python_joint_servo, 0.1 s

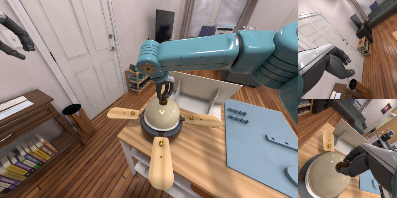R joints 123 10 -104 89 82 -101 120, 540 -67 263, 0 0 -100, 69 -72 0, 21, tips 17 28 125, 22 64 126, 4 64 125. L joints 141 75 -89 109 80 -79 36, 507 389 466, 34 1 -94, -94 -5 -34, 26, tips 15 -26 124, 21 -68 125, 5 -68 125. Torso joints 258. Base. Head 0 39. Camera 174 1 544, 78 0 -63, 0 -100 0
right.servo_j([2.147, 0.169, -1.813, 1.561, 1.428, -1.760, 2.103])
right.gripper.move(0.021)
right.move_thumb(0.017, 0.028, 0.125)
right.move_index(0.022, 0.064, 0.126)
right.move_middle(0.004, 0.064, 0.125)
left.servo_j([2.463, 1.313, -1.554, 1.895, 1.392, -1.382, 0.636])
left.gripper.move(0.026)
left.move_thumb(0.015, -0.026, 0.124)
left.move_index(0.021, -0.068, 0.125)
left.move_middle(0.005, -0.068, 0.125)
torso.move(0.258)
base.move(0.000, 0.000, 0.000)
head.move(0.001, 0.681)

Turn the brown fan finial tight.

right.servo_j([2.161, 0.329, -1.796, 1.763, 1.314, -1.530, 1.771])
right.gripper.move(0.025)
right.move_thumb(0.016, 0.027, 0.125)
right.move_index(0.022, 0.066, 0.126)
right.move_middle(0.004, 0.066, 0.125)
left.servo_j([2.465, 1.312, -1.552, 1.892, 1.393, -1.385, 0.634])
left.move_middle(0.005, -0.067, 0.125)
torso.move(0.257)
head.move(-0.001, 0.682)
